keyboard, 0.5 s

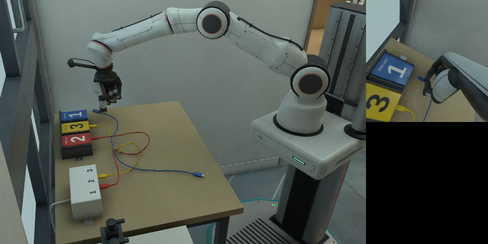R -290 734 1248, 7 93 -36, -13 37 92, 0, tips 21 59 155, 27 74 158, 10 64 89, -15 62 79, -32 60 72. Base. Camera 773, 2 52 85, 100 -4 0

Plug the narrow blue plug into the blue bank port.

> d11 f12 w4 i7 e16 j1 thumb 0 3 -3 index 1 -3 -3
